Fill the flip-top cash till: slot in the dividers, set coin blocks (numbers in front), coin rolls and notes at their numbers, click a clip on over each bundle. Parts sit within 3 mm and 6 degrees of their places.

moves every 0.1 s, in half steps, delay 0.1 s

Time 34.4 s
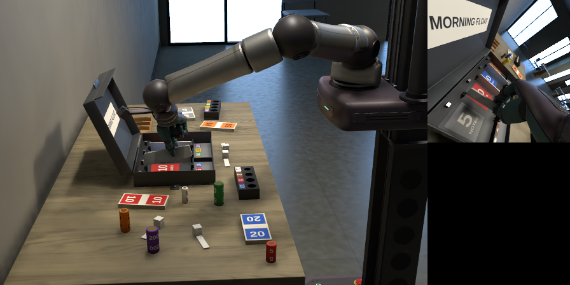C523 R472660604517598507497494600000t515542624i524553626m506553625r490542556l478542551e547573562

R502522502499500504500
R502518502499500508500
R504514503499498512500
R506512503500496516500
R507514505500498520500
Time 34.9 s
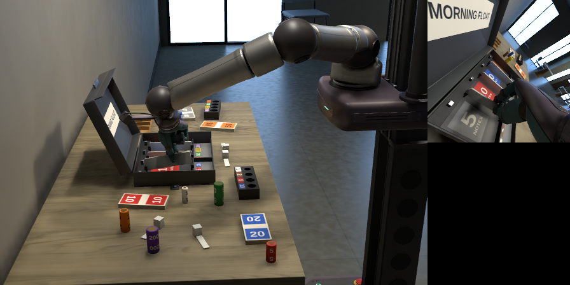C523 R472664604513599507496494600000t515542624i524553626m506553625r490542556l478542551e547575561

R508518503499498522500
R509524505498500518500
R508528503500500514500
R506522503t507542473i493475486r500501499
hold
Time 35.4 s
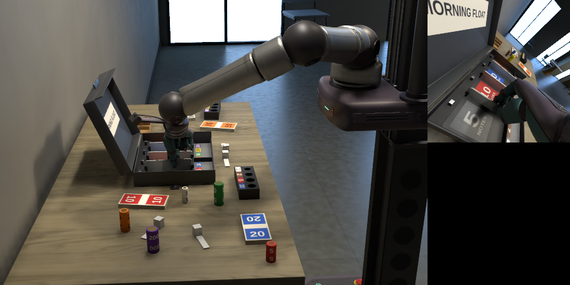C523 R472668604500600506496494600000t515542624i524553626m506553625r490542556l478542551e552576558

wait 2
Rt505534482i495481491m498484491
R502500504t501512495i498493497m499494497
Rt500499500i500501500m500501500
Rt500497500i500503500m499503500
Rt500496500i500505500m500505500
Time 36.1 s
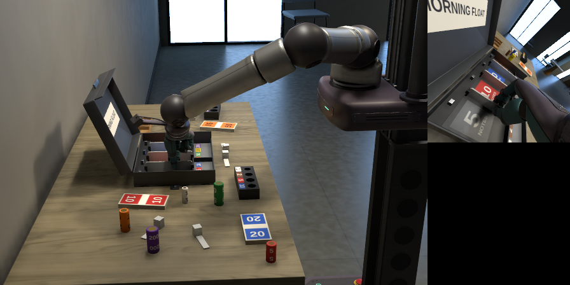C523 R472669604499600506496494600000t515539624i524554626m506554625r490543556l478542551e553577557

Rt500493499i500509499m500509500r500498504l501498502
Rt500493500i500506500m500505501r500499504l501497503
Rt500496500m500502500r500498507l501498506
Rl500499505
Rt500501501i500499500r500500504
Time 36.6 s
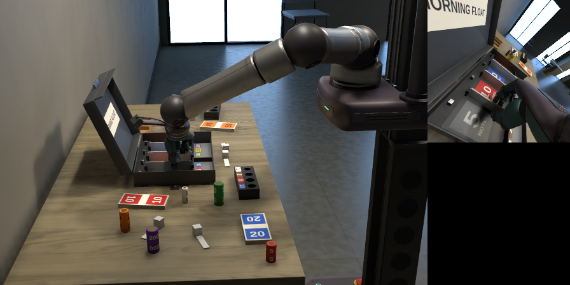C523 R473669604499600506497494600015t515532624i524562626m506561625r490541562l479539556e553577557

Rt500501500r500500502l500500502
Rt500501500r500500502l500500502
Rr500500502
hold
hold
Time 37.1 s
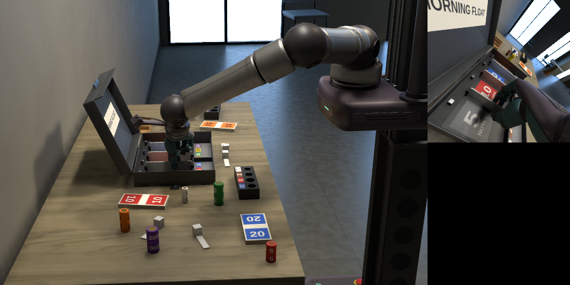C523 R473669604499600506496494600013t515533624i524561626m506561625r490540565l479539559e553577557

hold
hold
hold
hold
hold
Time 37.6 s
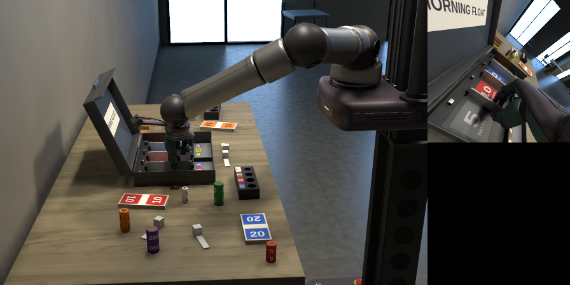C523 R473669604499600506496494600013t515533624i524561626m506561625r490541566l478539559e553577557

hold
hold
hold
hold
R502470504t500496500i500504500m500504500
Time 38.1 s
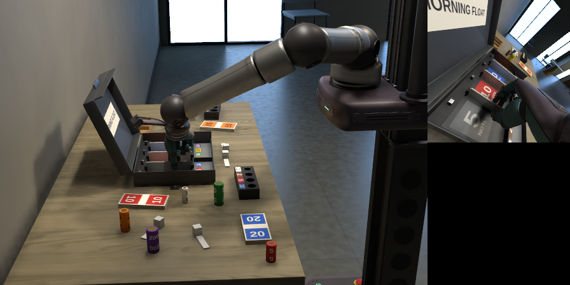C523 R473669604499600506496494600013t515533624i524561626m506561625r490541566l478539559e553577557

R504442514498504500500t500484500i500516500m500516500
R513426553498520500500t500474500i500526500m500526500
R522432598498538500500
R531454639498554500500m500512500
R536474661498562500500e436492552
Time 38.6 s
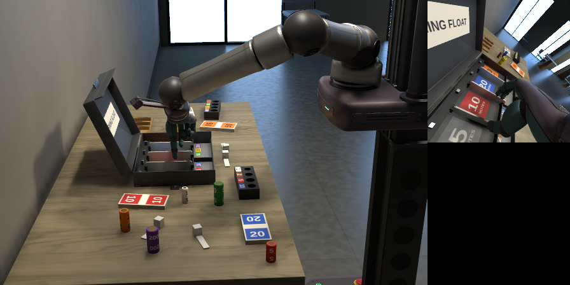C523 R474659613500600506509494599062t515509624i524585626m506586625r490541566l479539559e552571559

R539488672498568500500
R542494674498568500500
R542498676498570500500
R542498676498568502500
R542498676498568502500
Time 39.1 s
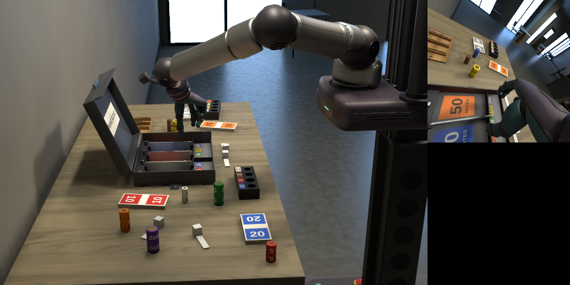C523 R482657647502600504553496585066t515506624i524587626m506587625r490541566l479539559e537570573

R542500676498568502500
R542500676498568502500e418528639
R542500676498568502500e426534650
R542498676498568502500
R542498676498568502500
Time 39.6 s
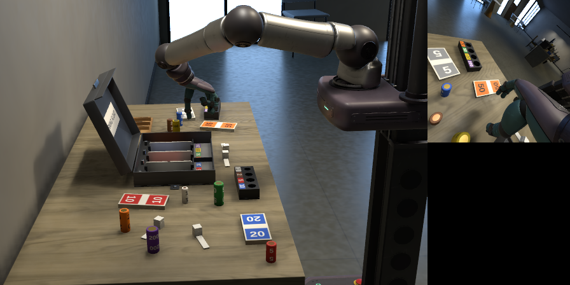C523 R490657682502600502586498551066t515506624i524587626m506587625r490541566l479539559e520573598

R544500676498568502500
R543502672498568502500
R540504658500562502500
R535510639500554502500
R527518602500540502500
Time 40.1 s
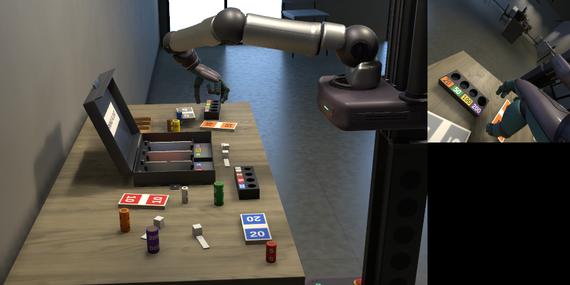C523 R497657716501600500600499507066t515506624i524587626m506587625r490541566l479539559e513580636

R520522564500526502500
R510518531
hold
hold
hold
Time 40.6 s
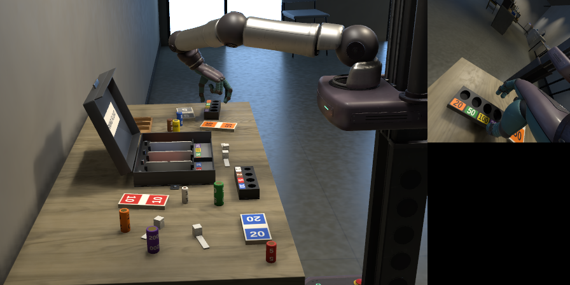C523 R500661727500600500600500492066t515506624i524587626m506587625r490541566l479539559e516586654

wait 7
R504498498
R503498496
hold
hold
hold
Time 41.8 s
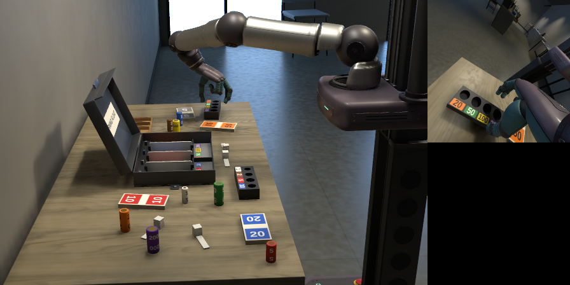C523 R500661727500600500600500492066t515506624i524587626m506587625r490541566l479539559e516586653

hold
R494516503500498500500
R488534503500496500500
R488546503
R490544503t500507500i500495500m500494500
R496532500500498502500t500513500i500489500m500488500
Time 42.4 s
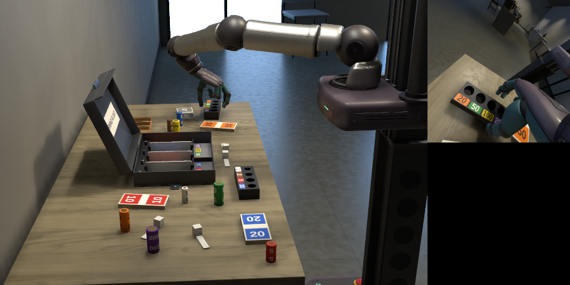C523 R498666727501600500600499494066t515506624i524587626m506587625r490541566l479539559e516589655

R500520500t500512500i500489500m500488500
Rt500504500i500499500m500499500
Rt501512499i499497500m500497499r500500498l500500498
Rt502523496i499492499m500491498r500500497l501500497
Rt502528494i499487498m499487497
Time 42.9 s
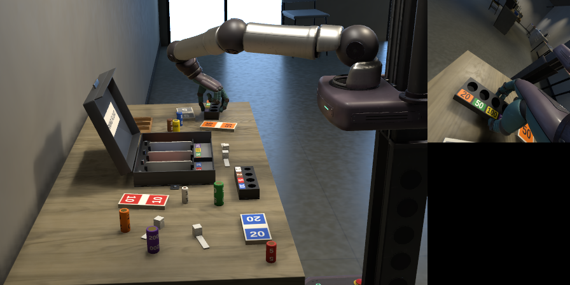C523 R498669728500600500600500494048t515516624i524579626m507579625r490541565l478539558e516591656

Rt502526494r500500497l501501497
Rt502529493i499484497m499484496r500500497
Rl500500498
Rr500500497l500500498
Rl500500498
hold
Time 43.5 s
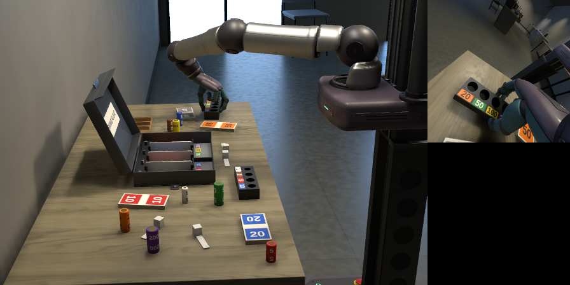C523 R498669728500600500600500494046t515517624i524578625m506578625r490540560l479540554e516591656

R504484498500496500500r499501498l500501498e497496488
R505456495500490500500e493480473
R509436489502468500500
R517430478502438500500r500501499l500501499
R524442467502412500500
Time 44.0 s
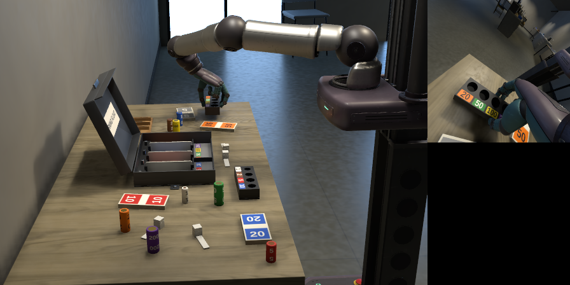C523 R498663727499600500600501504046t515517625i524578625m506578625r490541557l478541552e515588652

R529458460502394500500
R531470458502388500500i498486497r500501499
R531476456504384500500
R528480450504384500500
R523484443504382500500
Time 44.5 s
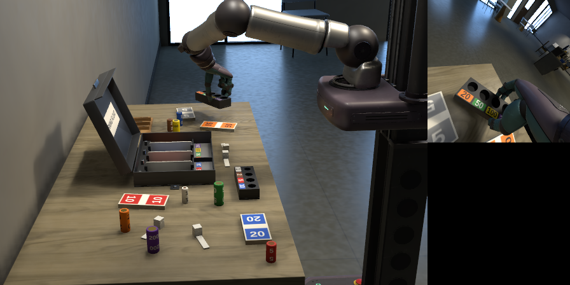C523 R503656720498600500572502569046t515516625i523578625m506578625r490543556l478542551e515572624

R518486433504382500500
R511490422502384500500
R503490411502384502500
R494492400500384502500
R484492389500384502500t501530492m500486496
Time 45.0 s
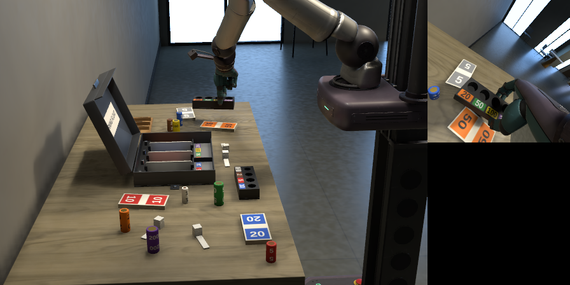C523 R506654705498600499499501600046t515516625i523578625m506578625r490543556l478542551e528546614

R477492378500384504500
R467490365500384504500
R460490354499384506500
R455490348499384504500
R455494344497384504500
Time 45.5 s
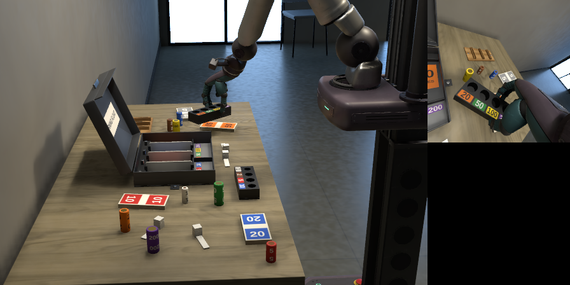C523 R500654679499600498427501569046t515517624i523578625m506578625r490543556l478542551e547524632

R455496350496390502500
R461502362496398502500
R468510389496418502500
R479520424496442502500
R487520457498466500500e482522534
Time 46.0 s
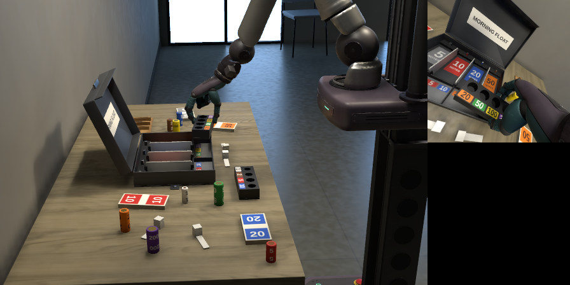C523 R492654651500600496400500505046t514517624i523578625m506578625r490543556l478542551e555521649

R496516480498484500500
hold
hold
hold
hold
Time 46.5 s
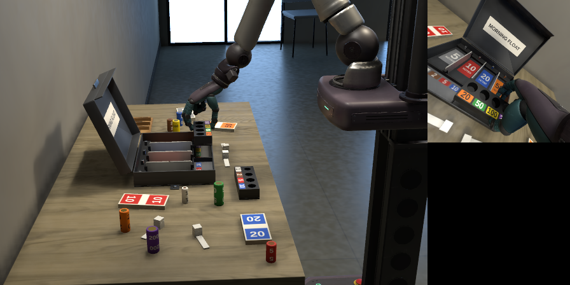C523 R491657647500600495400500494046t514517624i523578625m506578625r490543556l478542551e552524653

hold
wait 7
R502504498502500500500
R504510498504502501500
R504520498
R504526498
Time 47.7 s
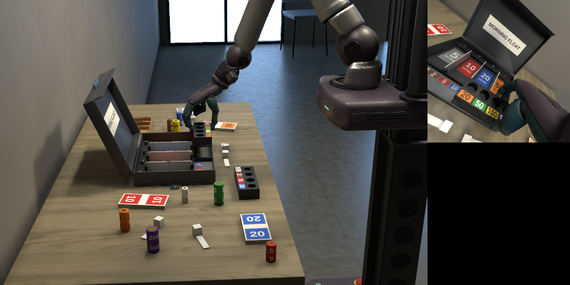C523 R491658647500600496400500495046t514517624i523578625m506578625r490543556l478542551e551524652

R502528500502500500500
R502524502
R500518504499500508500
R502512504498500516500
R508512503499500526500
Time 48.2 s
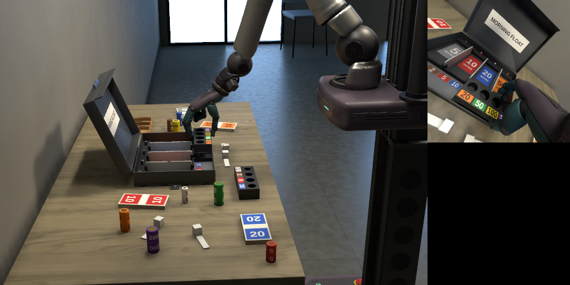C523 R491663647498600497400498495046t514517624i523578625m506578625r490543556l478542551e546528649

R512510503500500530500
R512508503
R510506503499500510500
R502508500501500490500
R496512499501500476500
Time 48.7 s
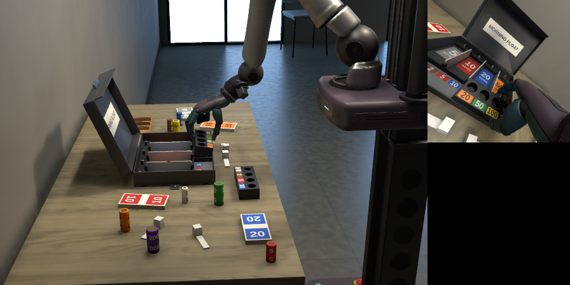C523 R492665648484599497401484495046t514517624i523578625m506578625r490543556l478542551e541532650

R490516497501500472500
R492518499501500478500
R494514499500500486500
R498508500
Ri500486498
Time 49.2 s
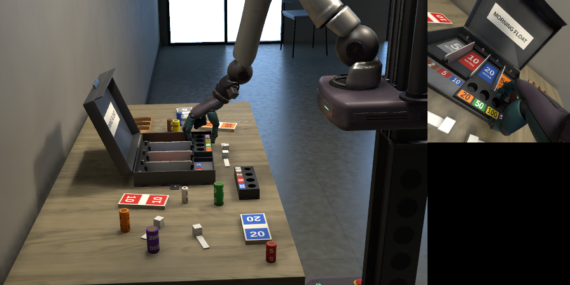C523 R491668647499600497400499495046t514517624i523578625m506578625r490543556l478542551e541532649

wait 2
Rt501522495i499489498m500489497
R502500500t500508499i500496499m500496499
Rt500499500i500501500m500501500
Rt500497500i500503500m500503500
Rt500496500i500505500m500505500
Rt500493500i500507500m500506500r500500503l500499504
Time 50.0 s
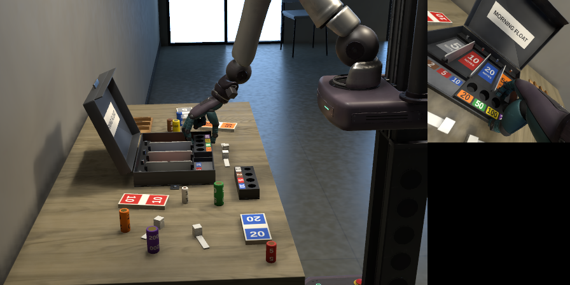C523 R491668647500600497400500495051t514514624i524580625m506580625r490543556l478542551e541532649

Rt501495500i500503500m500503500r500499504l500499503
Rt501498500i499500500m500500501r500498507l501498506
R502482500500498500500t500497500i500502500m500503500r500499504l500499503
R503456496500494500500t500497500m500503500r500501503l500500503
R508438483500480500500r500500502l500500502
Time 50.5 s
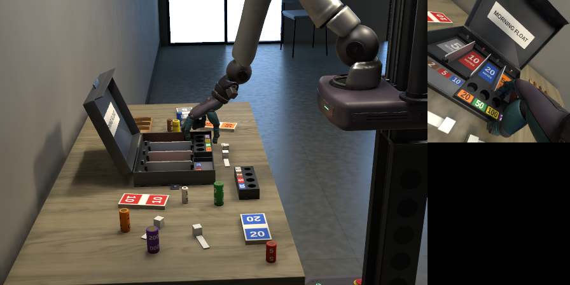C523 R491668647500600497400500495061t515509624i523585625m506585625r490541562l478539556e541532650

R518442466500458500500l501499502
R524452451500438500500l501499502
R524468449500434500500r500499501e564506607
R521480455500438502500r500499501e551520605
R517488460500444502500r500499501e526520567
